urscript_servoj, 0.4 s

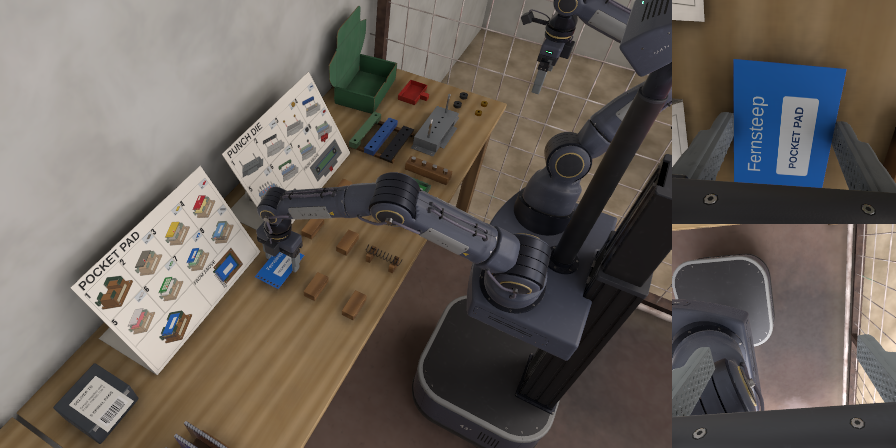R joints -13 -29 -5 105 -23 106 2, 201 -325 353, 0 0 -100, 0 -100 0, 110. L joints 9 57 -10 53 -12 66 80, 622 352 33, 0 -1 -100, -100 0 0, 76. Torso joints 496. Base. Camera 76 1013 1196, 32 -56 -77, -87 -50 0
servoj([-0.2191, -0.5091, -0.0879, 1.8321, -0.4053, 1.8472, 0.0376]) # right
rq_move(0) # right
servoj([0.1565, 0.9924, -0.1756, 0.9310, -0.2025, 1.1451, 1.3986]) # left
rq_move(80) # left
set_torso([0.496])
set_base([0.000, 0.000, 0.0000])

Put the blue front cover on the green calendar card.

servoj([-0.2191, -0.5100, -0.0882, 1.8326, -0.4054, 1.8473, 0.0373]) # right
servoj([0.1213, 0.9241, -0.1828, 0.9477, -0.2041, 1.1988, 1.4088]) # left
rq_move(90) # left
